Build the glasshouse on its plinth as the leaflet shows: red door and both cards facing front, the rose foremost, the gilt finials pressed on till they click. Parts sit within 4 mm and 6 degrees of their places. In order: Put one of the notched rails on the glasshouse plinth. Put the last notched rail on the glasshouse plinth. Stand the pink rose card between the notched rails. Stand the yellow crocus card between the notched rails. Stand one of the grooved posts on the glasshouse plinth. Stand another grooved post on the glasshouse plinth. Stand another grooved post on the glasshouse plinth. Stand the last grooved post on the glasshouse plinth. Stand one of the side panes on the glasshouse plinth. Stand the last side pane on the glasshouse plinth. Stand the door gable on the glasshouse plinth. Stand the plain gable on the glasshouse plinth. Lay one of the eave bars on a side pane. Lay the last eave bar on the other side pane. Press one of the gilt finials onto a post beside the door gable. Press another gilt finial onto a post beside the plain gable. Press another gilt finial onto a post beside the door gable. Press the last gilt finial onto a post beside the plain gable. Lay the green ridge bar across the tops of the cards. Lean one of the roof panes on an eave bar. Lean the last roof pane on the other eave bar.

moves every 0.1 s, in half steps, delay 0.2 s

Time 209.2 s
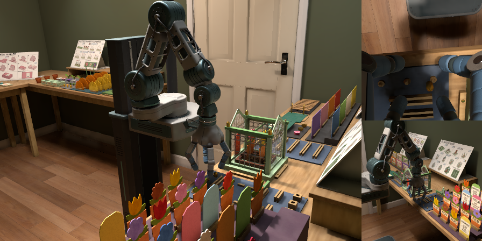C519 R518628493500600500600500505070t500456657i544500657m500544658r456500658e488500513

R500512500
hold
hold
hold
R492500497
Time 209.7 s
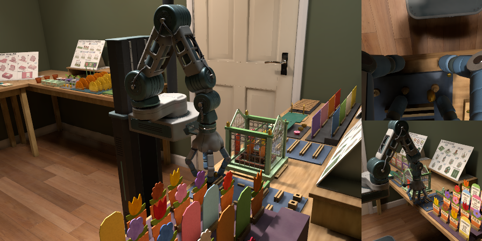C519 R517633493500600500600500505070t500456657i544500657m500544658r456500658e492502510

R485500493
R480500493
R480500493
R482500491
R483500492
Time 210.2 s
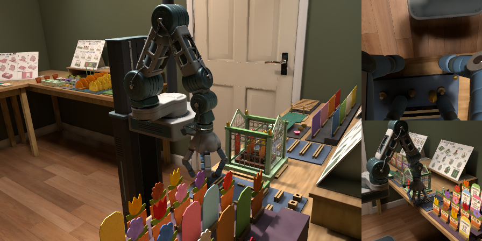C519 R514633492500600500600500505070t500456657i544500657m500544658r456500658e490502510

R491500495
hold
R506500502
R509498505
R509488505
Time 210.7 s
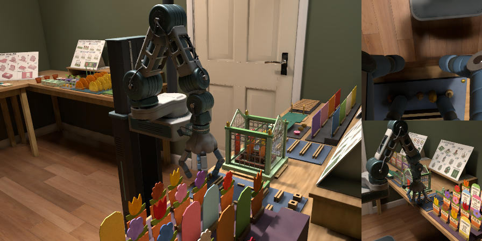C519 R512633490500600500600500505070t500456657i544500657m500544658r456500658e488502510

R506476502
R502468501
R500466500e469486521
R500478500e478494516
Re491498505
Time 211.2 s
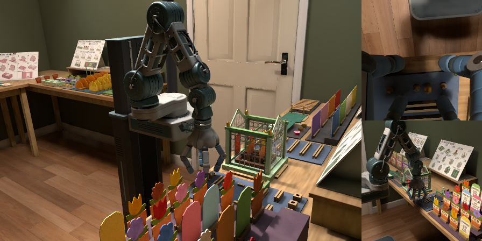C519 R513628491500600500600500505070t500456657i544500657m500544658r456500658e486500512

hold
hold
hold
R504498498500498500500t500512500i488500500m500488500r512500500
R508496499500496500500
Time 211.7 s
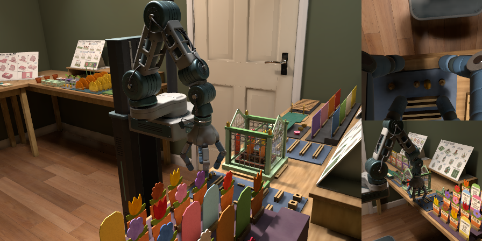C519 R513626491500600500600500505070t500456657i544500657m500544658r456500658e483499514

R510494497500496500500t500512500i488500500m500488500r512500500
R508496499500496500500t500512500i488500500m500487500r513500500
R508496499t500511500i488500500m500488500r512500500
R508496499500498500500t500503499i495500498m500495498r505500498
R510496497500496500500t500504500i496500500m500496500r504500500
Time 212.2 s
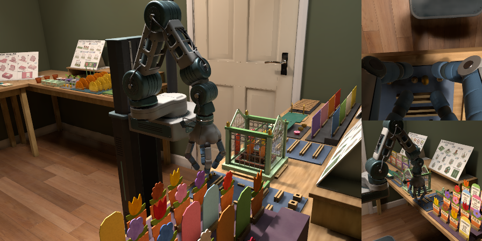C519 R515625491500600500600500508037t500473658i529500658m500528658r472500658e484499514

R510496497500496500500t500503499i496500498m500495498r505500498
R508496499500496500500t500508498i490500497m500490497r510500497
R508496499t500501500i499500500m500499500r501500500
R507496498500496500500t500503499i495500498m500496498r504500498
R508496496t500499501i502500501m500501501r499500501
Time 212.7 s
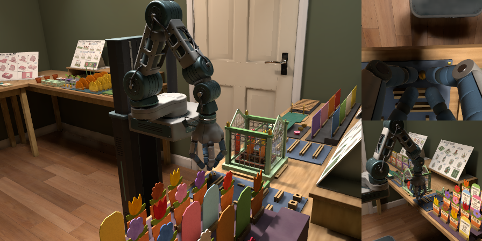C519 R517624490500600500599500511021t500479656i521500656m500520656r480500656e485499514

R508496499500496500500t500498501i502500502m500503502r497500502
R508496499
hold
hold
hold
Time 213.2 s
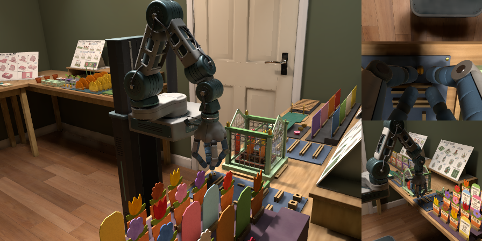C519 R520623490500600500599500514023t500479657i521500657m500521657r479500657e485499514

R498512499
R498526499
R498536499
R498540499
R498534499
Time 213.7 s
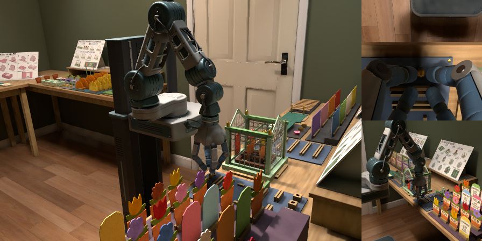C519 R519625489500600500599500514023t500479657i521500657m500521657r479500657e487500513

R500524500
R500512500
hold
hold
hold
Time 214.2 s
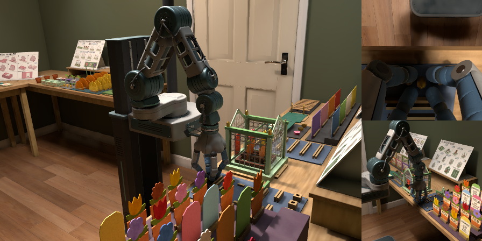C519 R519633489500600500599500514023t500479657i521500657m500521657r479500658e492504509

Rt500505500i495500500m500495500r505500500
hold
Rt500505500i495500500m500495500r505500500
Rt500505500i495500500m500495500r505500500
Rt500505500i495500500m500495500r505500500
Rt500505500i495500500m500495500r505500500
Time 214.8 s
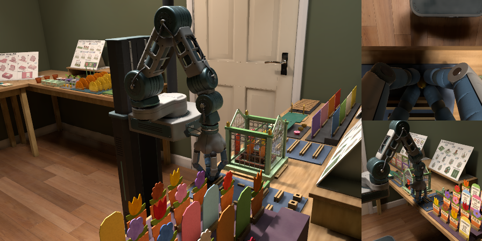C519 R519633489500600500599500514013t500484657i516500658m500517658r484500658e492503509

Rt500502499i497500498m500497498r503500498
Rt500504497i492500495m500492495r508500495
Rt500508495i487500492m500487492r513500492
Rm500487493
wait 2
R500478500
R500452500
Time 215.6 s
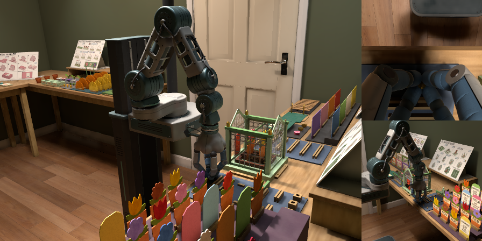C519 R519633489500600500599500514008t500487657i513500657m500514657r487500657e492503509

R500424500
R500404500
R503390502
R508384503500504500500
R525388510502514501500
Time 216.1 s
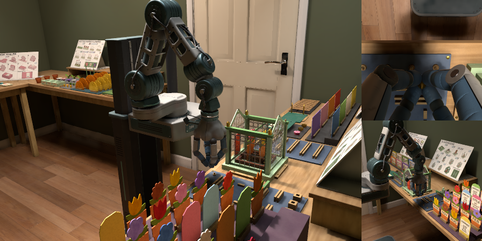C519 R519621489500600500599500514008t500487657i513500657m500514657r487500657e482497516

R545398517502524501500
R570420527502536501500
R590440534502546501500
R604462539502552501500
R609478541502554501500
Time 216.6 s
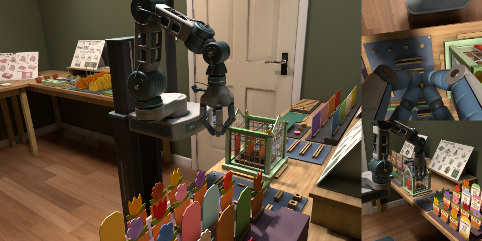C519 R526593492501600500600499502008t500487657i513500657m500514657r487500657e473492525

R611486543500556500500
R611488543500558500500e583514488
R610490544501558498500e583520491
R608490543501556498500
R609490541500556497500
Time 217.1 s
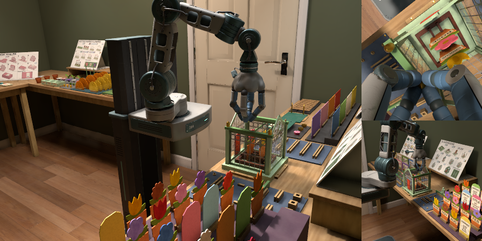C519 R556585503499600500587501451008t500487657i513500657m500514657r487500657e491494521

R609492541498556499500
R604500542500556500500
R595510538501550498500
R561526522500532497500
R525534510500514497500
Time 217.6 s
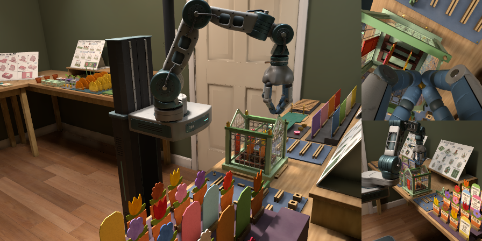C519 R584583514499600500552501415008t500487657i513500657m500514657r487500657e515499521

R502526501
hold
hold
hold
R500502500
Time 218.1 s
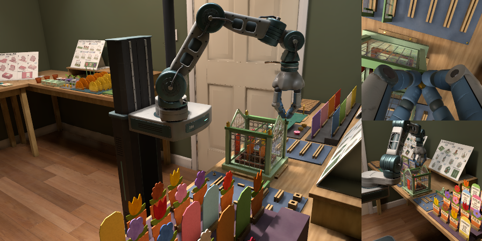C519 R592589517500600500539500408008t500487657i513500657m500514657r487500657e523502522

R501504498
R500504500
R500504500
R500506500
R500510500
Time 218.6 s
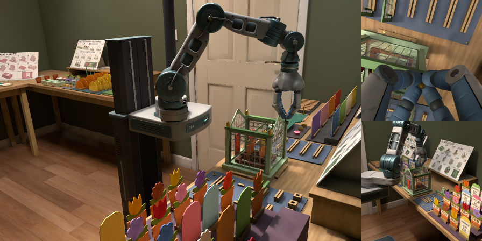C519 R592589516500600500539500408008t500487657i513500657m500514657r487500657e524502522

R500510500
R500508500
R500504500
hold
hold
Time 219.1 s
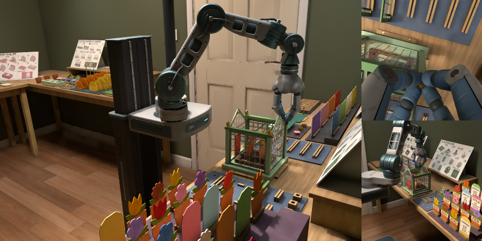C519 R592591516500600500539500408008t500487657i513500657m500514657r487500657e524503521

R500504500t500512493i481500489m500481489r518500489
R500506500t500516490i476500484m500475484r524500484
R500512500t500516490i475500484r525500484
R500516500m500475484
R498522499r524500485
R498528499
R498532499
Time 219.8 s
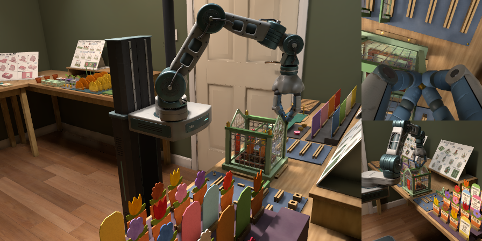C519 R592592517501600500539500408006t500488656i513500657m500513657r487500656e524503521

R498536499
hold
hold
R497526500t500514493i477500486m500477486r523500486
R497516500t500512494i480500488m500480488r520500488
R500508500t500511494i481500489m500481489r519500489
